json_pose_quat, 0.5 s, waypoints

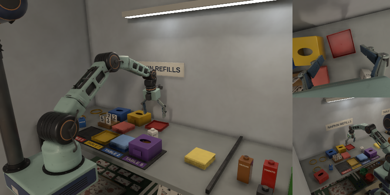R 715 52 93, 18 1 -98, 5 -100 0, 133. Base. Camera -327 -666 562, 77 58 -27, 59 -81 -3
{"arm": {"position": [0.715, 0.052, 0.093], "rotation": [0.002, -0.996, -0.025, -0.089], "gripper": 0.133}, "base": [0.000, 0.000, 0.000]}

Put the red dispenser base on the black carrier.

{"arm": {"position": [0.740, 0.052, 0.074], "rotation": [0.002, -0.994, -0.027, -0.103]}}
